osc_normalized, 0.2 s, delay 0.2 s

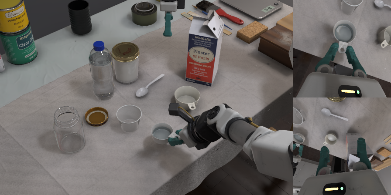R 501 -234 1130, 0 0 -100, 0 -100 0, 72. L 461 66 973, 53 -36 -77, -57 -82 0, 18. Camera 478 739 1770, 7 -72 -70, -100 -8 -1

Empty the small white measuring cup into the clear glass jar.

[0.000, 0.000, 0.000, 0.000, 0.000, 0.000, -1.00, 0.000, 0.000, 0.000, 0.000, 0.000, 0.000, 1.00]
